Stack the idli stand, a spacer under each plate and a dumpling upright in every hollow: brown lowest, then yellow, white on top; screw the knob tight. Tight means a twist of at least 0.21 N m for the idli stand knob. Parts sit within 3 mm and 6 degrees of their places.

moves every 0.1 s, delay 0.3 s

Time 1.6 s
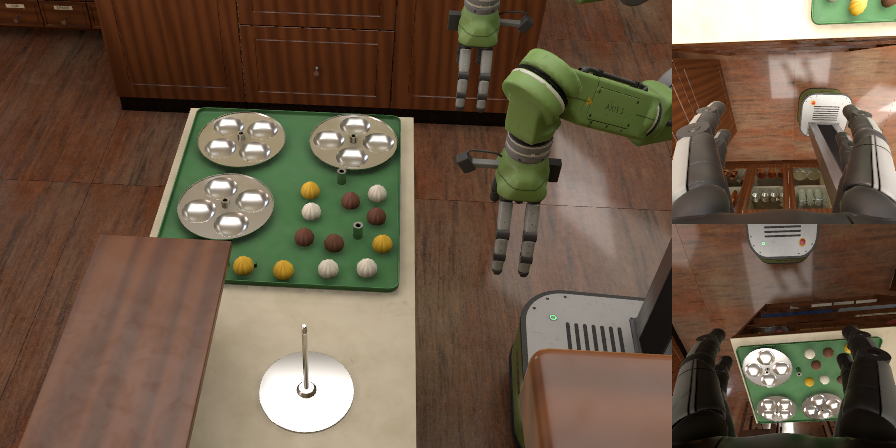C545 R561709549500600500487500401126t518426647i518574647m482574647r482426647e630669575 L562707451500600500513500599126t518574647i518426647m482426647r482574647e628671480

R501499501 L501499501
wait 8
L501500502t500499500i500501500m500501500r500499500
Rt500506500i500494500m500494500r500506500 L501503509501503500500t500494500i500506500m500506500r500494500
Rt500512500i500489500m500489500r500511500 L501508518501506499500t500488500i500512500m500512500r500488500
Rt500511500i500489500m500489500r500511500 L501514529502509499500t500489500i500512500m500512500r500488500
Rt500509499i500489499m500489499r500511499 L500518538503511499500t500491500i500511500m500511500r500489500
Rt500506500i500489500m500489500r500511500 L501522543504513498500t500494500i500511500m500511500r500489500
Rt500505500i500489500m500489500r500511500 L503524545504515498500t500495500i500511500m500511500r500489500
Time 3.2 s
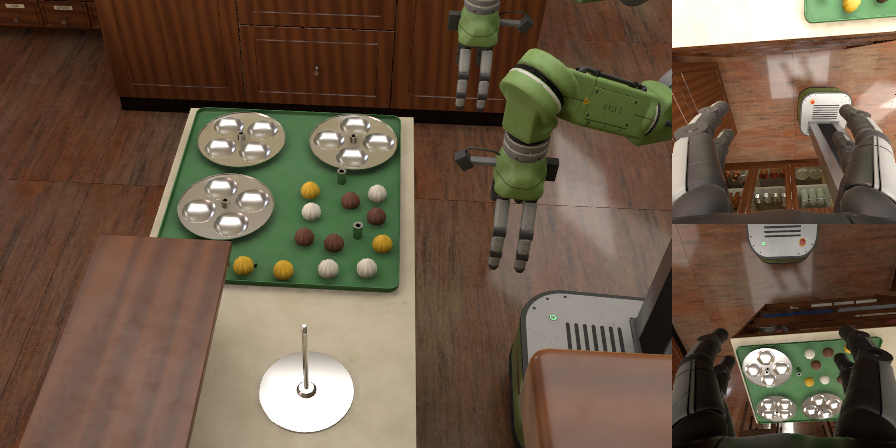C545 R560709549500600500487500401120t518432647i518568647m482568647r482432647e630669575 L562709455501600501518499598119t518568647i518432647m482432647r482568647e629672481

Rt500506500i500488500m500488500r500512500 L505525545505514498500t500495500i500511500m500511500r500489500
Rt500507500i500489500m500489500r500511500 L506526543505513498500t500493500i500511500m500511500r500489500
Rt500508500i500489500m500489500r500511500 L510528541504513499500t500492500i500511500m500511500r500489500
Rt500508500i500488500m500488500r500512500 L514530539504514499500t500491500i500512500m500512500r500488500
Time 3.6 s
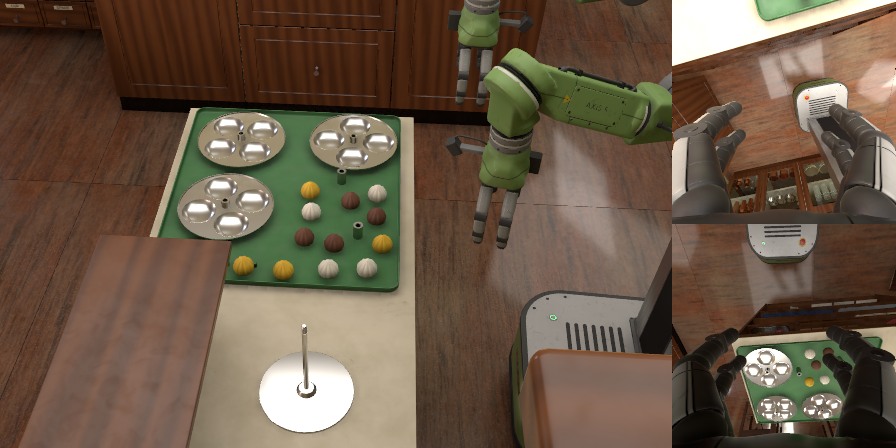C545 R561709549500600500487500401096t518442647i518554647m482554647r482446647e630669575 L562719473504600505536494593095t518557647i518446647m482446647r482553647e632677485

Rt500508500i500488500m500488500r500512500 L517532535503514499500t500491500i500512500m500512500r500488500
Rt500509500i500488500m500488500r500512500 L520535531503513499500t500491500i500512500m500512500r500488500
Rt500509500i500495500m500495500r500505500 L522537527503512500500t500492500i500505500m500505500r500495500
Rt500511500i500495500m500495500r500505500 L525538523503513500500t500490500i500505500m500505500r500494500
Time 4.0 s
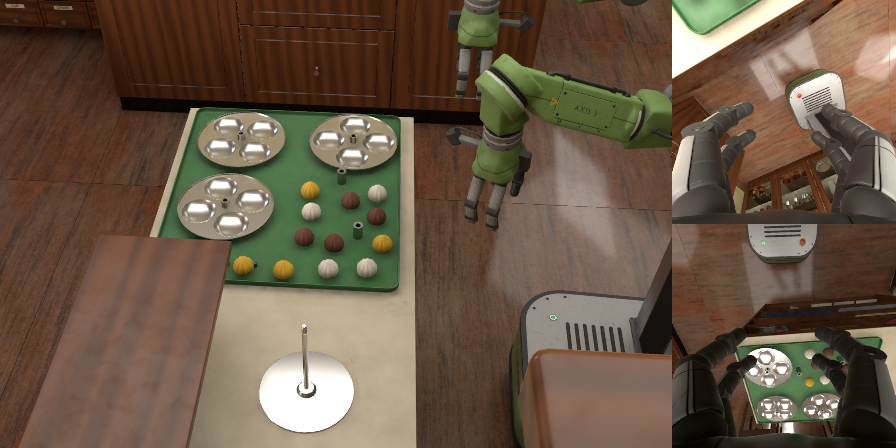C545 R560709549500600500487500401073t518452647i518541647m482541647r482459647e630669575 L566731491509599509555488583073t518548647i518459647m482459647r482541647e637684488

Rt500512500 L527538516502513501500t500488500i500503500m500503500
Rt500508499i500486497m500486497r500514497 L530540511501512502500t500496499i500509498m500509498r500491498
Rt500501500i500499500m500499500r500501500 L531540506501512502500t500486496i500524492m500524492r500476492
Rt500504499i500496499m500496499r500504499 L532540501500512503500t500498500i500502500m500502500r500499500
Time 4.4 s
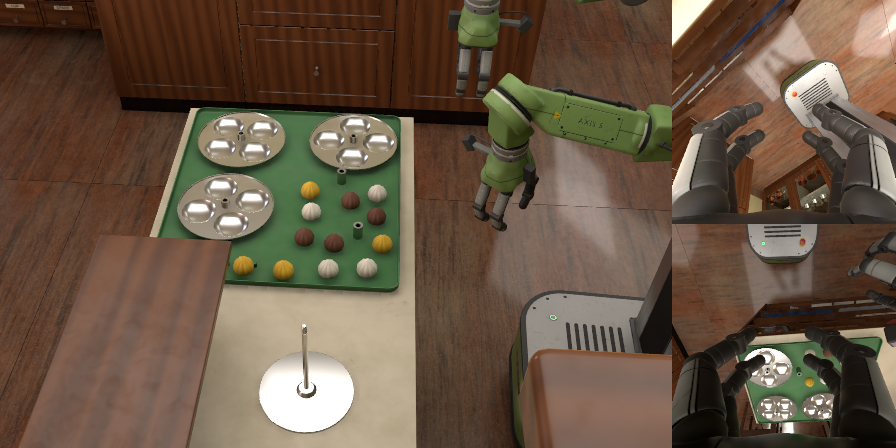C545 R561709549500600500487500401050t518465647i518531647m482531647r482469647e630669575 L577750504512599510572484568050t518535647i518470647m482470647r482530647e648693488

Rt500501500i500505501m500505501r500495501 L533539496499512504500t500489498i500509498m500509498r500492498
L534537492499512504500t500503502i500487504m500487504r500513504
L535535488499512505500i500491502m500491502r500509502
L537533486498513505500
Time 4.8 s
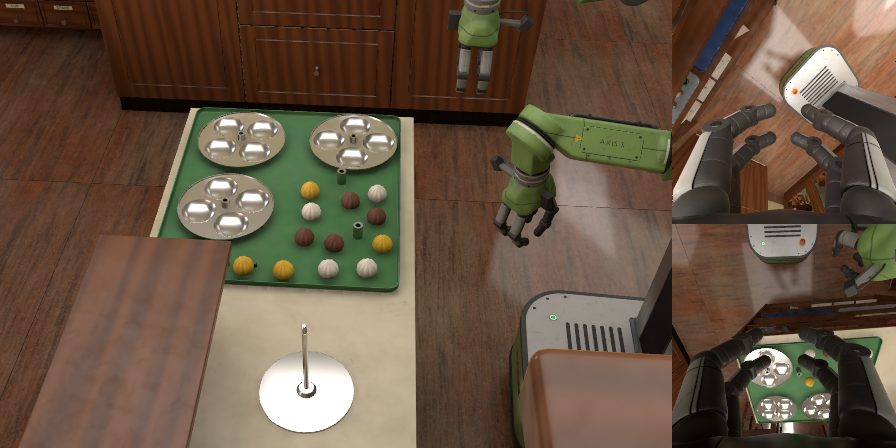C545 R561709549500600500487500401038t518471646i518525646m482525646r482475646e630669575 L591768506510599508584487553027t518526645i518483644m482483644r482517644e661698486

Ri500501500m500501500r500499500 L536529485497514505500
L533526485497514505500
L526519488497511504500
L519512492498507503500
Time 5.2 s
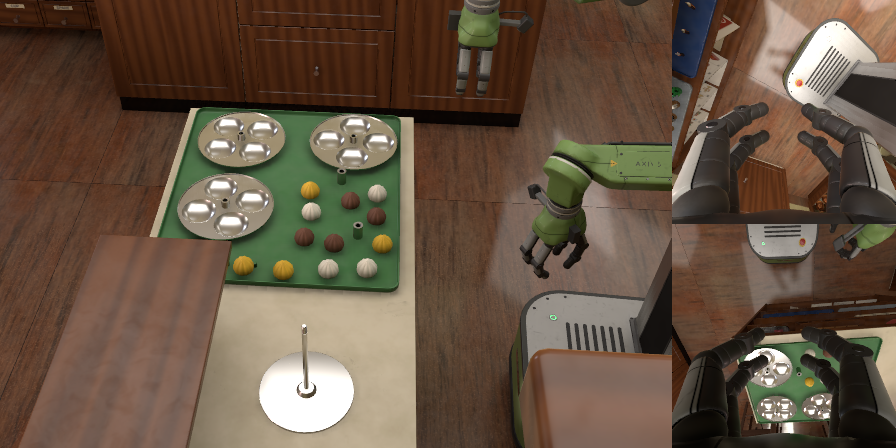C545 R561709549500600500487500401040t518471646i518528646m482528646r482472646e630669575 L606783500505600504593494536038t518527647i518473647m482473647r482527647e676697482

L510506496499504502500
hold
hold
hold
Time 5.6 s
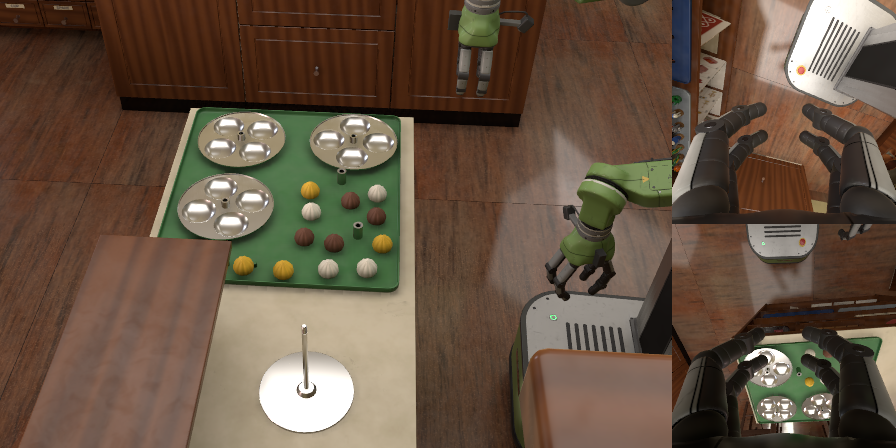C545 R561709549500600500487500401041t518471646i518528646m482528646r482472646e630669575 L616791495500600500598500522039t518527647i518473647m482473647r482527647e684696481

hold
hold
R502499501
hold
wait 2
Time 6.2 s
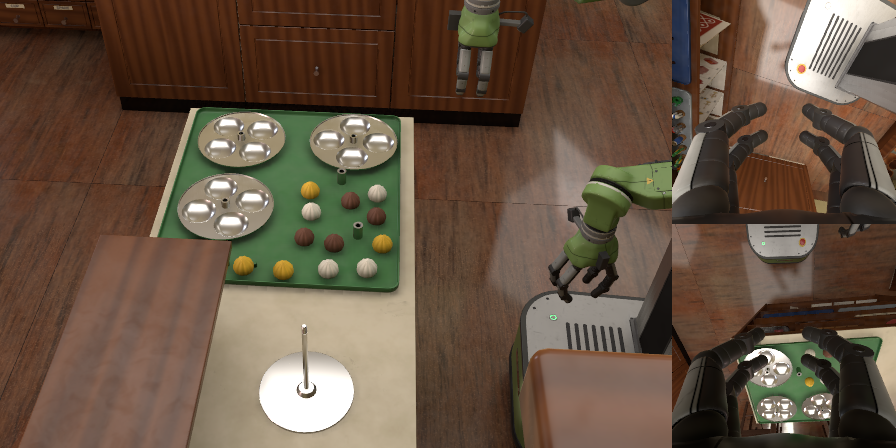C545 R561709549500600500487500401041t518471646i518528646m482528646r482472646e630669575 L616791495500600500598500521039t518527647i518473647m482473647r482527647e684696481

R501500500 B502502500
B506509500
B513519500
B520528500
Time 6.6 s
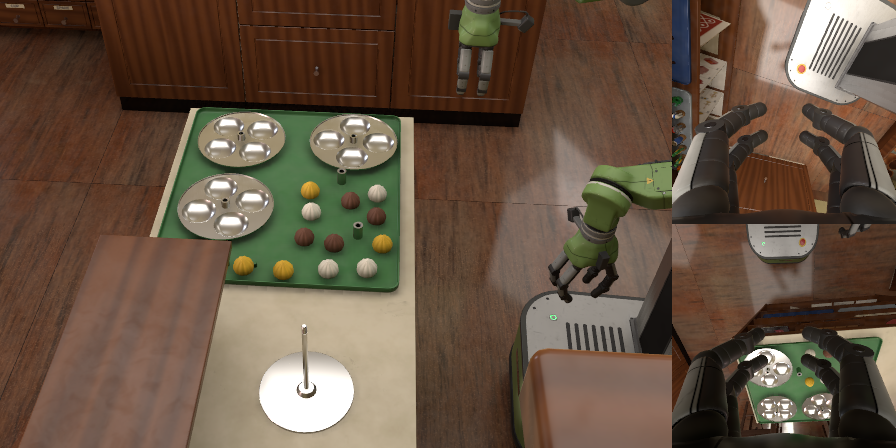C545 R561709549500600500487500401041t518471646i518528646m482528646r482472646e630669575 L615791495500600500598500521039t518527647i518473647m482473647r482527647e683696481

B527537500
B531543500
B534548500
B536551501
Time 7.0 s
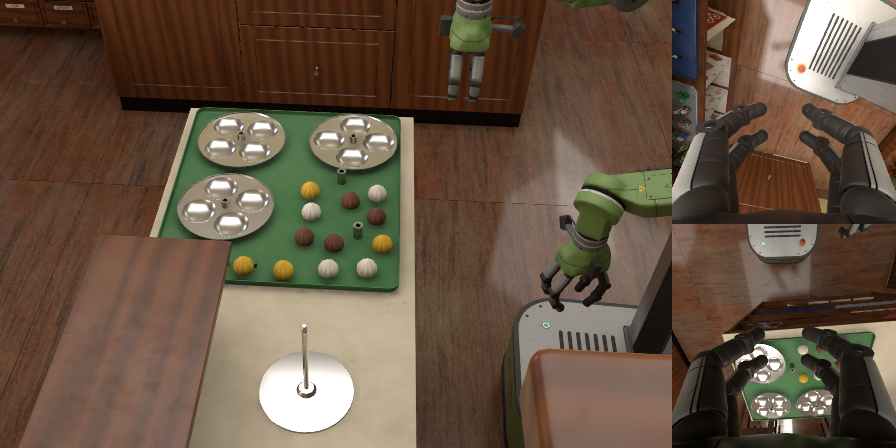C545 R554709542500600500487500401041t518471646i518528646m482528646r482472646e624669568 L609791487499600500598501521039t518527647i518473647m482473647r482527647e678696474

B537552500
B537551500
B534547500
B531543501
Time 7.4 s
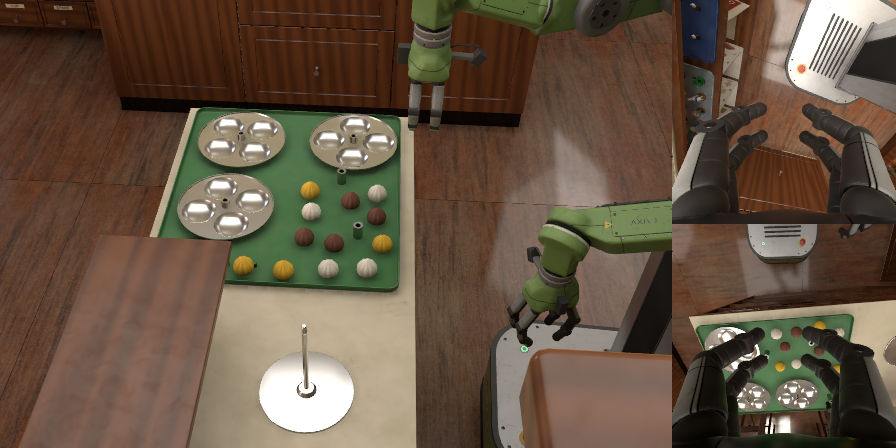C545 R532709519500600500487500401041t518471646i518528646m482528646r482472646e601669544 L587791464500600500598500521039t518527647i518473647m482473647r482527647e655696450

B526537500
B520529500
B514520500
B507510500
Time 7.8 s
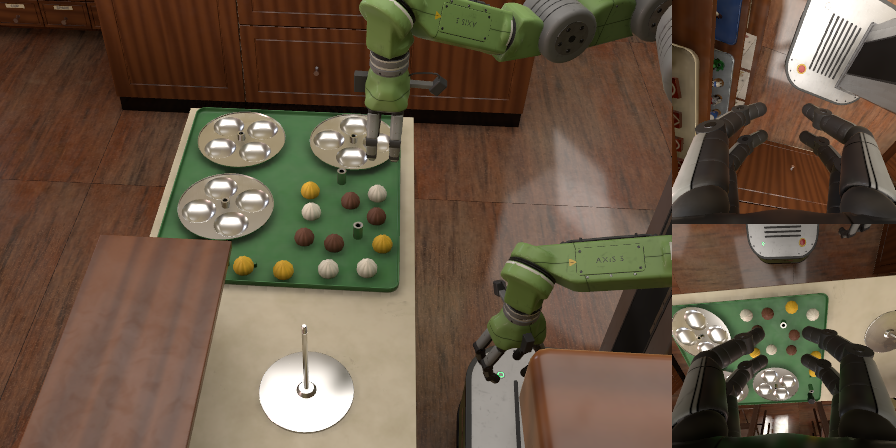C545 R517709502500600500487500401041t518471646i518528646m482528646r482472646e588669530 L572791448500600500598500521039t518527647i518473647m482473647r482527647e642696437

hold
hold
hold
hold
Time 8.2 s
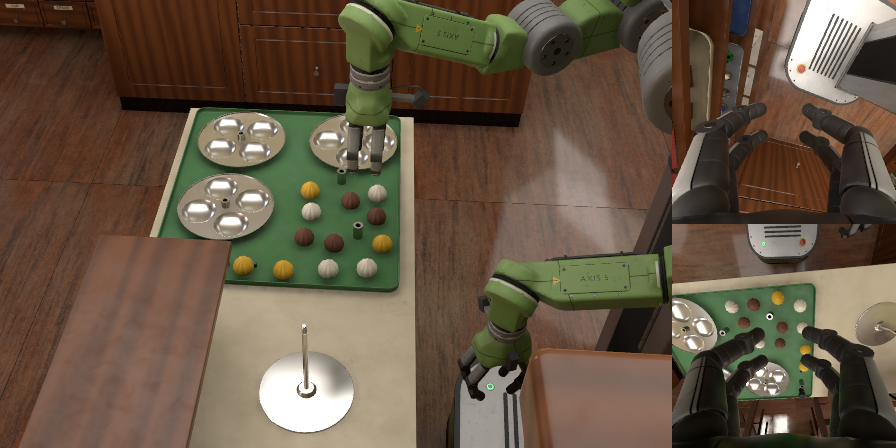C545 R511709496500600500487500401041t518471646i518528646m482528646r482472646e581669522 L566791442500600500598500521039t518527647i518473647m482473647r482527647e635695428

hold
hold
hold
hold
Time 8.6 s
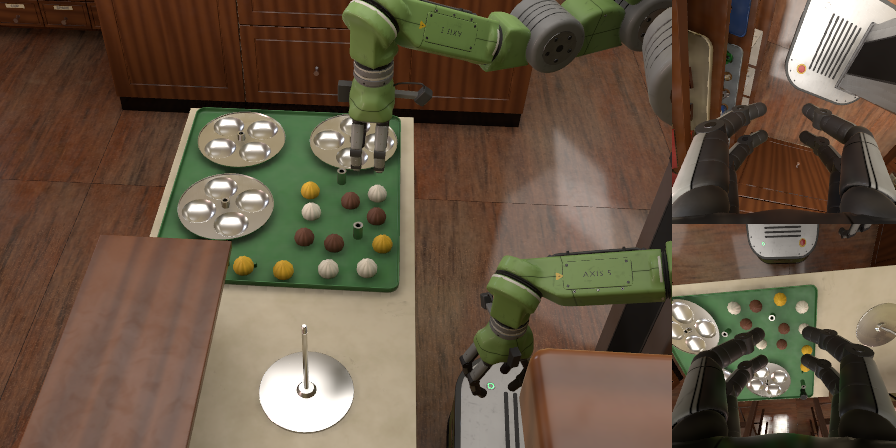C545 R512709497500600500487500401041t518471646i518528646m482528646r482472646e581669522 L567791442500600500598500521039t518527647i518473647m482473647r482527647e635696428

hold
R503498508501503505500
R504498513503506510500e518518506 Le500499500
R506498516504507513500e522522507 Le500498500
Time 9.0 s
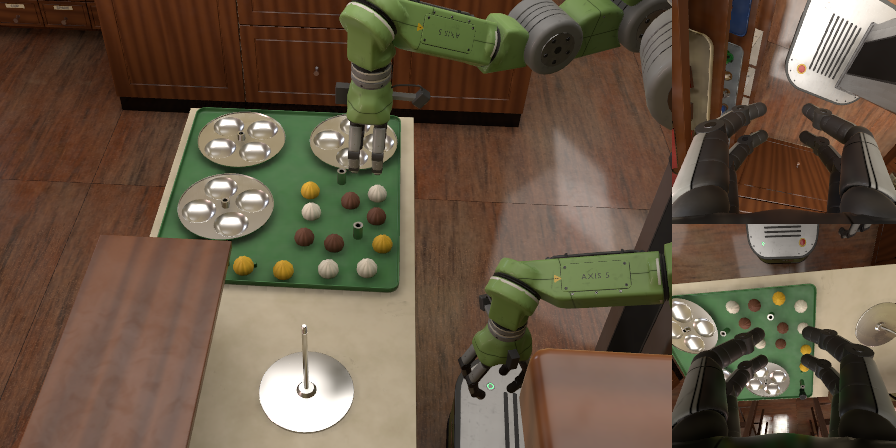C545 R512709497500600500487500401041t518471646i518528646m482528646r482472646e581669522 L566791442500600500598500521039t518527647i518473647m482473647r482527647e635696428

R506497517504507513500
R506497517504507513500
R505498517505507513500
R505498518505508513500
